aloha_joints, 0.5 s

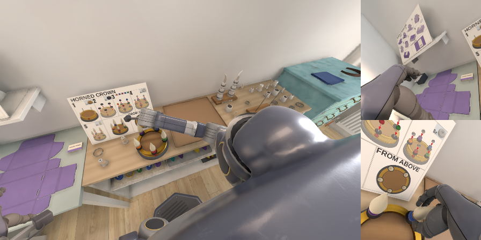R joints 36 42 -75 94 5 -96 76, 523 -179 109, 0 0 -100, 81 -59 0, 31, tips 14 24 124, 24 69 125, 6 69 125, -10 41 62, -22 40 56. L joints -81 29 126 141 22 -66 -43, 400 330 263, 54 17 -83, -79 -24 -56, 96, tips 15 12 123, 21 -106 124, 4 -106 125, -13 -107 122, -28 -104 102. Torso joints 621. Base. Head -37 52. Camera 94 -45 696, 50 -37 -78, -60 -80 0
[-1.410, 0.506, 2.206, 2.465, 0.383, -1.153, -0.757, 1.00, 0.015, 0.012, 0.123, 0.021, -0.106, 0.124, 0.004, -0.106, 0.125, -0.013, -0.107, 0.122, -0.028, -0.104, 0.102, 0.621, 0.734, -1.308, 1.642, 0.083, -1.674, 1.323, 0.32, 0.014, 0.024, 0.124, 0.024, 0.069, 0.125, 0.006, 0.069, 0.125, -0.010, 0.041, 0.062, -0.022, 0.040, 0.056, 0.621, 0.000, 0.000, 0.000, -0.642, 0.901]

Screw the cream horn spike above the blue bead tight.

[-1.408, 0.503, 2.200, 2.465, 0.380, -1.155, -0.753, 1.00, 0.015, 0.012, 0.123, 0.021, -0.106, 0.124, 0.004, -0.106, 0.125, -0.013, -0.107, 0.122, -0.028, -0.104, 0.102, 1.004, 0.877, -1.509, 1.691, 0.691, -1.078, 0.319, 0.32, 0.015, 0.023, 0.124, 0.024, 0.069, 0.125, 0.006, 0.069, 0.125, -0.010, 0.041, 0.065, -0.021, 0.039, 0.059, 0.620, 0.000, 0.000, 0.000, -0.641, 0.901]
